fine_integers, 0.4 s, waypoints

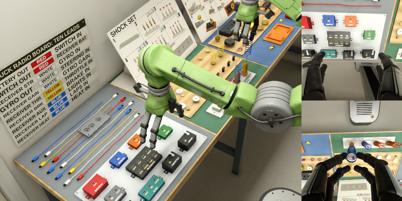R 455 -196 186, 0 0 -100, 0 100 0, 21, tips 19 -18 147, 18 18 147, -18 12 145, -18 -11 144. L 472 311 152, 0 0 -100, 0 -100 0, 126, tips 18 74 147, 18 -74 147, -18 -74 147, -18 74 147. Base. Camera 34 832 910, 49 -54 -69, -79 -61 -8
45471,-19551,18634,-5,31402,-39,2073,1853,-1823,14698,1842,1849,14656,-1842,1245,14456,-1842,-1091,14447,47157,31086,15184,31403,0,21,12610,1842,7400,14657,1842,-7406,14654,-1842,-7406,14654,-1842,7407,14654,0,0,0

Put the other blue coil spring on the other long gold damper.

45596,-19623,15159,-2,31417,-43,553,1853,-1352,14548,1842,1217,14445,-1842,1286,14471,-1842,-1134,14463,47201,31084,15161,31401,-1,6,12610,1842,7401,14657,1842,-7407,14654,-1842,-7406,14654,-1842,7408,14653,-2,-3,0
